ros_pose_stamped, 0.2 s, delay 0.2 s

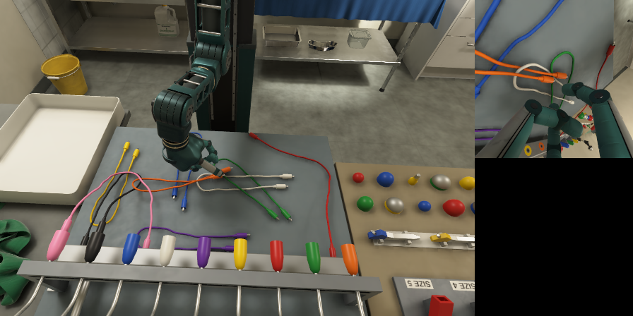R 351 1 924, -18 52 -83, -26 79 55, 35, tips 0 30 106, 20 12 152, -21 12 152. Base. Camera 780 68 1526, -61 0 -79, -3 100 3
pose: {position: {x: 0.3514, y: 0.0012, z: 0.9245}, orientation: {x: 0.150, y: -0.945, z: -0.285, w: 0.048}}
gripper: {position: 0.0348}
thumb: {thumb_x: 0.0000, thumb_y: 0.0296, thumb_z: 0.1064}
index: {index_x: 0.0201, index_y: 0.0116, index_z: 0.1524}
middle: {middle_x: -0.0210, middle_y: 0.0121, middle_z: 0.1522}
base: {forward: 0.0000, left: 0.0000, turn_left: 0.000}

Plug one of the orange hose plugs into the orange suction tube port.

pose: {position: {x: 0.3556, y: -0.0029, z: 0.9150}, orientation: {x: 0.166, y: -0.941, z: -0.289, w: 0.051}}
gripper: {position: 0.0351}
thumb: {thumb_x: 0.0000, thumb_y: 0.0295, thumb_z: 0.1067}
index: {index_x: 0.0202, index_y: 0.0117, index_z: 0.1523}
middle: {middle_x: -0.0208, middle_y: 0.0118, middle_z: 0.1521}
base: {forward: -0.0001, left: 0.0000, turn_left: 0.000}
